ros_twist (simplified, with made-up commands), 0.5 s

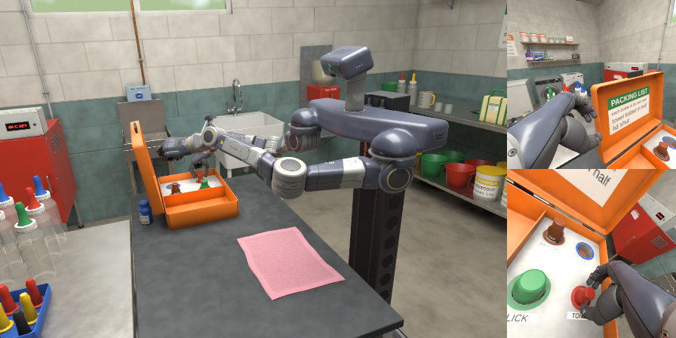R 356 -759 83, 0 0 -100, 89 -46 0, 38, tips 15 20 125, 24 73 125, 6 73 125, -10 41 63, -22 40 58. L 581 -347 352, 7 -70 -72, -88 30 -37, 27, tips 15 -26 124, 24 -68 125, 6 -68 125, -10 -40 66, -22 -39 60. Base. Camera 835 834 741, -42 -83 -36, -89 46 -4

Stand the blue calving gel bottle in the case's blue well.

right_twist: {linear: {x: 0.000, y: 0.000, z: 0.099}, angular: {x: 0.00, y: 0.00, z: 0.00}}
right_gripper: {position: 0.038}
right_thumb: {thumb_x: 0.000, thumb_y: 0.000, thumb_z: 0.000}
right_index: {index_x: 0.000, index_y: 0.000, index_z: 0.000}
right_middle: {middle_x: 0.000, middle_y: 0.000, middle_z: 0.000}
right_ring: {ring_x: 0.000, ring_y: 0.000, ring_z: 0.005}
right_little: {little_x: -0.001, little_y: 0.000, little_z: 0.002}
left_twist: {linear: {x: -0.001, y: 0.001, z: 0.099}, angular: {x: 0.00, y: 0.00, z: 0.00}}
left_gripper: {position: 0.026}
left_thumb: {thumb_x: 0.000, thumb_y: 0.000, thumb_z: 0.000}
left_index: {index_x: 0.000, index_y: 0.000, index_z: 0.000}
left_middle: {middle_x: 0.000, middle_y: 0.000, middle_z: 0.000}
left_ring: {ring_x: 0.000, ring_y: 0.000, ring_z: 0.000}
left_little: {little_x: 0.000, little_y: 0.000, little_z: 0.000}
cmd_vel: {linear: {x: 0.000, y: 0.000}, angular: {z: 0.000}}
